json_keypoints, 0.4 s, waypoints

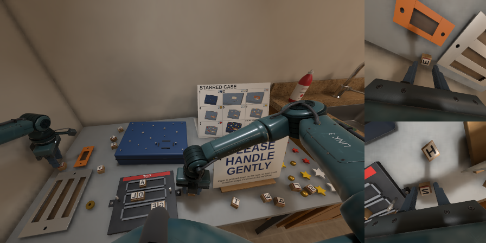R 329 -86 22, 0 0 -100, -24 -97 0, 42. L 535 482 56, -5 18 -98, -96 -27 0, 38. Base. Camera 114 -14 547, 77 -12 -62, -16 -99 0
{"right": {"points": [329.4, -85.6, 142.3, 336.7, -55.7, 22.3, 321.7, -115.5, 22.3]}, "left": {"points": [541.0, 460.4, 173.9, 507.2, 474.1, 56.0, 562.7, 489.6, 56.0]}, "base": [0.0, 0.0, 0.000]}

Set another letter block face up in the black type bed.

{"right": {"points": [329.3, -85.6, 142.4, 332.0, -74.1, 22.4, 326.3, -97.0, 22.4]}, "left": {"points": [541.0, 460.4, 173.8, 507.2, 474.1, 55.9, 562.6, 489.6, 55.9]}, "base": [-0.1, 0.0, 0.000]}
